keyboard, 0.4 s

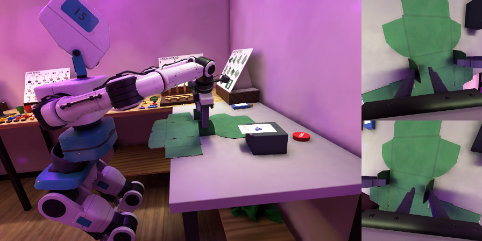R 76 286 794, -1 92 38, 4 38 -92, 44. L 69 286 978, 1 92 -39, 4 -39 -92, 44. Base. Camera 1170, -3 32 95, 99 10 0

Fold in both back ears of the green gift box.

R> a1 f27 w35 i2 x1 L> d1 f27 s35 k2 x1
